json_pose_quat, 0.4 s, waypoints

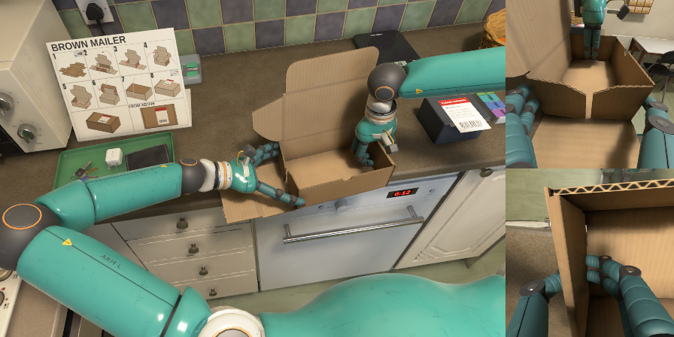R 473 -142 969, 1 -8 -100, -12 99 -8, 3, tips 0 -19 144, 12 1 144, -12 1 143. L 445 69 991, 13 -93 -35, -99 -14 0, 126, tips 0 82 142, 12 -85 140, -12 -80 143. Base. Camera -15 184 1617, 62 -5 -79, -14 -99 -5
{"right": {"position": [0.473, -0.142, 0.969], "rotation": [0.001, -0.062, 0.997, -0.041], "gripper": 0.003, "thumb": [0.000, -0.019, 0.144], "index": [0.012, 0.001, 0.144], "middle": [-0.012, 0.001, 0.143]}, "left": {"position": [0.445, 0.069, 0.991], "rotation": [0.377, 0.620, -0.538, 0.430], "gripper": 0.126, "thumb": [0.000, 0.082, 0.142], "index": [0.012, -0.085, 0.140], "middle": [-0.012, -0.080, 0.143]}, "base": [0.000, 0.000, 0.000]}

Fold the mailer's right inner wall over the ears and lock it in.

{"right": {"position": [0.473, -0.144, 0.956], "rotation": [0.001, -0.062, 0.996, -0.059], "gripper": 0.000, "thumb": [0.000, -0.005, 0.139], "index": [0.012, -0.008, 0.140], "middle": [-0.012, -0.006, 0.140]}, "left": {"position": [0.446, 0.068, 0.991], "rotation": [0.377, 0.620, -0.537, 0.430], "thumb": [0.000, 0.081, 0.142], "index": [0.012, -0.086, 0.139], "middle": [-0.012, -0.078, 0.144]}}
